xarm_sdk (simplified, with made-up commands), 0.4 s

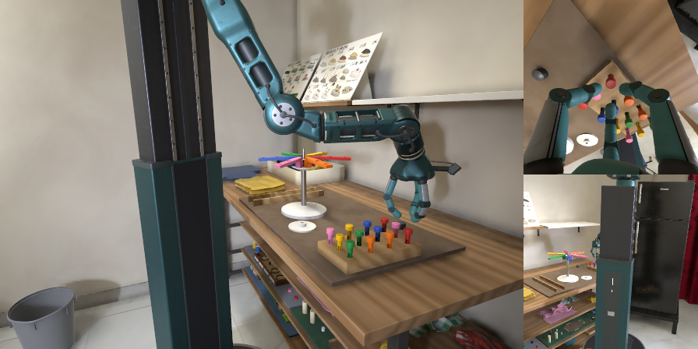R 427 312 125, 0 0 -100, -14 -99 0, 32, tips 0 -25 152, 21 12 152, -21 12 152. Base. Camera 649 -476 401, -66 72 -21, 74 67 -3
arm.set_servo_cartesian([427.4, 311.6, 125.3, 180.0, -0.1, -8.1])
arm.set_gripper_position(183)
arm.move_thumb(0.0, -24.6, 152.4)
arm.move_index(20.5, 11.8, 152.1)
arm.move_middle(-21.2, 12.2, 152.3)
base.move(0.0, 0.0, 0.0)

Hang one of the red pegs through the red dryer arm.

arm.set_servo_cartesian([428.6, 311.8, 94.0, 180.0, -0.1, -8.1])
arm.set_gripper_position(181)
arm.move_thumb(0.0, -23.2, 152.5)
arm.move_index(19.7, 11.3, 152.1)
arm.move_middle(-20.4, 11.6, 152.3)
